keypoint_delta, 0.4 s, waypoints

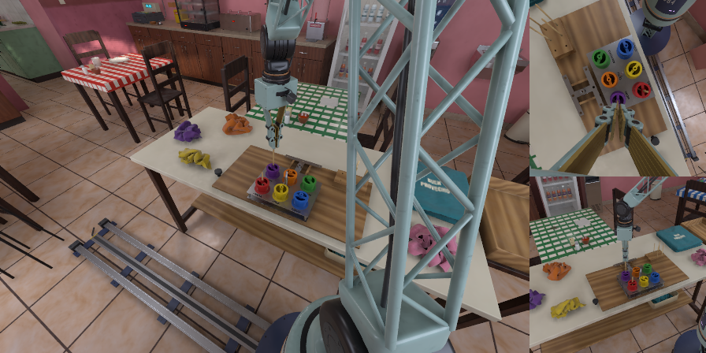R 37 470 674, 0 100 0, -85 0 -53, 5. Base. Head -22 44. Camera 700, 0 70 71, 100 0 0

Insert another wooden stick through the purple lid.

R500553499497500499504500504 B500500500 E501500
